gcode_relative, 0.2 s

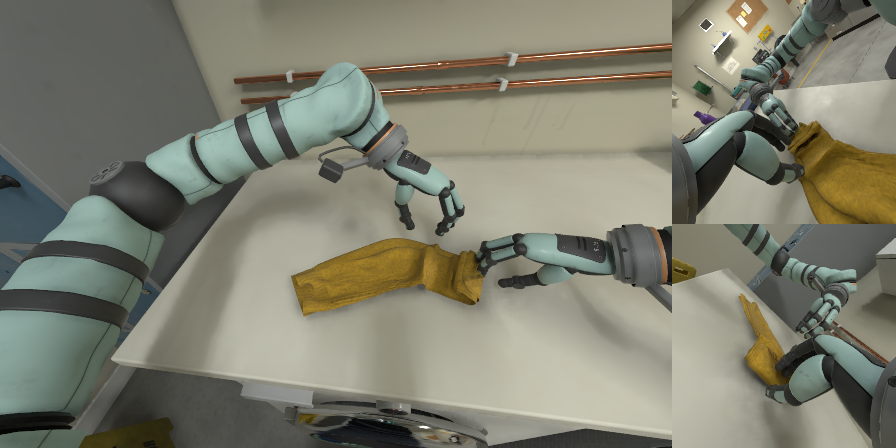R 492 -134 32, 12 38 -92, 28 87 40, 22, tips 12 22 105, 18 56 105, 3 57 106. L 522 -27 90, -4 -17 -98, 22 96 -18, 30, tips 13 -18 105, 17 -60 105, 3 -61 105. Base. Head 15 24. Camera 254 23 329, 70 24 -67, 24 -97 -8

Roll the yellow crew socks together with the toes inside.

T1 G91 G1 X1.2 Y2.0 Z4.4 A-0.3 B0.0 C0.0 S25.6
T1 M100 (thumb) 0.4 -1.8 0.0
T1 M100 (index) 0.0 0.9 0.0
T1 M100 (middle) 0.0 1.2 0.0
T2 G91 G1 X0.0 Y0.0 Z0.0 A0.0 B0.0 C0.0 S30.1
